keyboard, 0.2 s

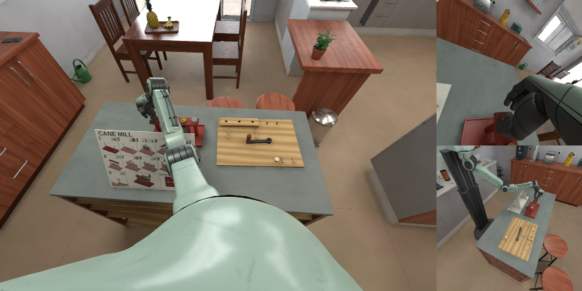R -352 690 650, 0 100 0, -80 0 60, 38, tips 24 25 150, 31 82 150, 8 83 150, -13 49 79. Base. Head 11 56. Camera 848, 0 83 56, 100 0 0

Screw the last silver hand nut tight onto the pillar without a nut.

> a5 s2 x18 thumb -1 1 0
